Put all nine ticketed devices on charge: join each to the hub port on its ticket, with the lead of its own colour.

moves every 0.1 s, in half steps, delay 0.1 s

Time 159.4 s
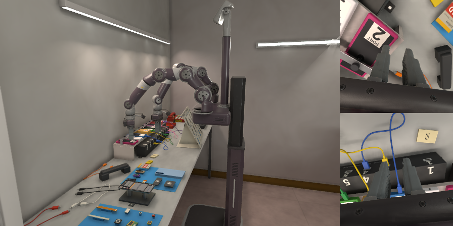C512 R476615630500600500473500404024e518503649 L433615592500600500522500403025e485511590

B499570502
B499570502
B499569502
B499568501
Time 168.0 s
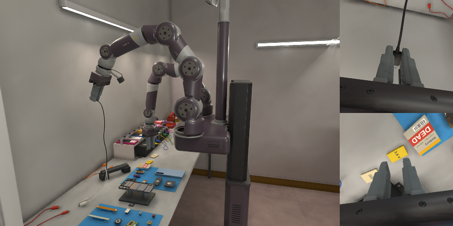C512 R468626580500600500429500429024e487502575 L412536499460591512472500404014e499468475

hold
hold
hold
L502498498
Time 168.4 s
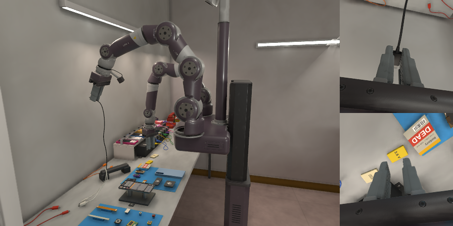C512 R468626580500600500429500429024e487502575 L412536499460591512472500404014e499468475

hold
hold
L502476500501500504500
L500450500502500511500
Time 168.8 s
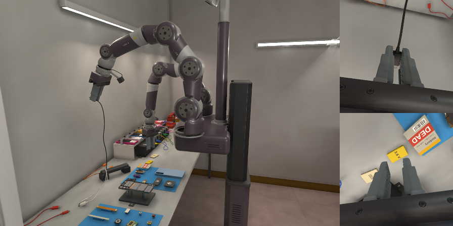C512 R468626580500600500429500429024e487502575 L411536499460591512472500404014e499468475

L500494500502500511500
L502572498
L502542498
L500446500
